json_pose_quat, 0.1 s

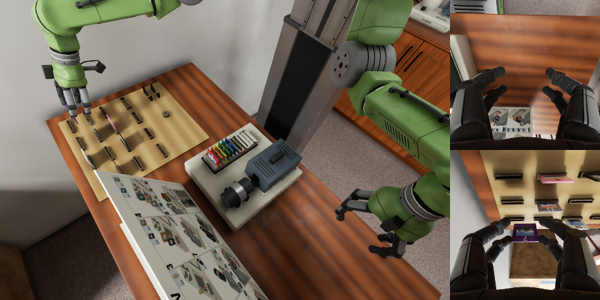R 627 -293 106, 30 0 -95, -1 100 -1, 47, tips 19 -31 147, 18 31 147, -18 32 147, -18 -32 147. L 259 443 151, 0 0 -100, 0 100 0, 67, tips 18 41 146, 18 -41 146, -18 -41 146, -18 41 146. Base. Camera 600 329 623, -39 -39 -83, -78 62 8
{"right": {"position": [0.627, -0.293, 0.106], "rotation": [0.153, -0.004, 0.988, -0.003], "gripper": 0.047, "thumb": [0.019, -0.031, 0.147], "index": [0.018, 0.031, 0.147], "middle": [-0.018, 0.032, 0.147], "ring": [-0.018, -0.032, 0.147]}, "left": {"position": [0.259, 0.443, 0.151], "rotation": [0.002, 0.000, -1.000, 0.001], "gripper": 0.067, "thumb": [0.018, 0.041, 0.146], "index": [0.018, -0.041, 0.146], "middle": [-0.018, -0.041, 0.146], "ring": [-0.018, 0.041, 0.146]}, "base": [0.000, 0.000, 0.000]}

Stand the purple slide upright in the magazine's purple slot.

{"right": {"position": [0.592, -0.252, 0.119], "rotation": [0.151, -0.005, 0.989, -0.007], "middle": [-0.018, 0.030, 0.146], "ring": [-0.018, -0.030, 0.146]}, "left": {"rotation": [0.001, 0.000, -1.000, 0.002], "thumb": [0.018, 0.042, 0.146], "index": [0.018, -0.042, 0.146], "middle": [-0.018, -0.042, 0.146], "ring": [-0.018, 0.042, 0.146]}}
